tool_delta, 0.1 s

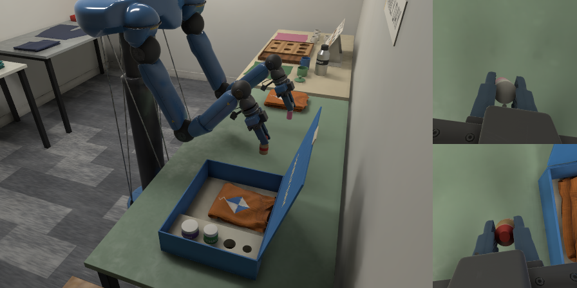R 188 701 1093, 45 88 -16, -33 0 -94, 25. L 345 700 1374, 42 88 -22, -46 0 -89, 25. Base. Camera 881, 0 55 83, 100 1 0

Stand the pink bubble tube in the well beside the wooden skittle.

R500500500500500500494 L474512486500500501494 B500500500
